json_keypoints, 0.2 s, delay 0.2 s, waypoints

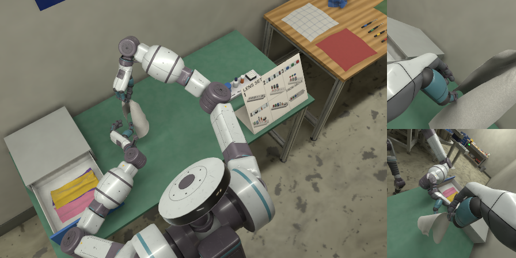R 804 -87 402, 0 -1 -100, -40 92 -1, 0, tips 24 55 150, 30 74 153, 7 56 152. L 811 -28 209, 69 -64 -34, -68 -73 0, 33, tips 21 -31 153, 30 -85 155, 6 -85 155. Base. Camera -260 201 1742, 46 -27 -85, -57 -82 -5
{"right": {"points": [804.5, -85.9, 521.6, 808.5, -95.9, 401.7, 800.5, -77.6, 401.5], "thumb": [23.9, 55.3, 149.8], "index": [29.9, 73.7, 152.9], "middle": [6.7, 55.6, 151.9]}, "left": {"points": [727.9, 48.8, 248.9, 792.4, -47.8, 208.5, 828.9, -8.6, 208.7], "thumb": [21.4, -31.2, 152.9], "index": [29.8, -85.2, 154.6], "middle": [5.9, -85.0, 154.7]}, "base": [0.0, 0.0, 0.000]}

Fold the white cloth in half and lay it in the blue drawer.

{"right": {"points": [804.0, -85.9, 522.5, 807.9, -95.4, 402.5, 800.2, -76.9, 402.5], "thumb": [23.4, 60.6, 147.8], "index": [29.6, 68.1, 151.0], "middle": [6.8, 54.4, 151.2]}, "left": {"points": [758.2, 35.6, 245.8, 821.3, -62.0, 205.5, 858.6, -23.1, 205.6], "thumb": [21.5, -31.0, 152.9], "index": [29.8, -85.6, 154.8], "middle": [5.9, -85.0, 154.8]}, "base": [0.1, -0.4, 0.000]}
